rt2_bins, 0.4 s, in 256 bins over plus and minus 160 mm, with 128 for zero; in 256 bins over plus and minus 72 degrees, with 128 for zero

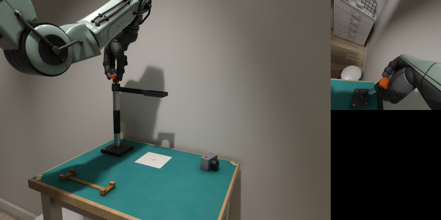R 673 51 292, 0 -1 -100, 46 89 -1, 38, tips 19 28 149, 31 85 150, 8 84 150, -14 49 79. Camera 36 -457 347, 88 42 -22, 44 -90 3

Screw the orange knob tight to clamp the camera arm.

0 129 128 128 129 127 148 198 129 135 126 127 125 127 128 125 127 128 128 127
